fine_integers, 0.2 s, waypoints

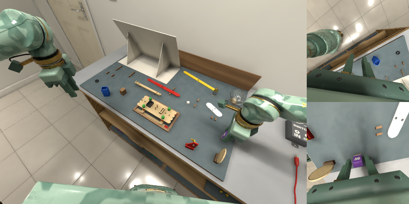R 362 -279 49, 0 -1 -100, 87 -50 1, 40. L 427 338 187, 0 0 -100, 96 26 0, 25. Base. Camera 143 7 513, 62 6 -78, 9 -100 0
36160,-27895,4892,27145,15678,15,3985,42693,33807,18666,-19060,-24936,-53,2451,0,0,0

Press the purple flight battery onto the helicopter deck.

36114,-27893,4848,27146,15675,16,0,42701,33816,18653,-19060,-24935,-51,2451,1,0,0
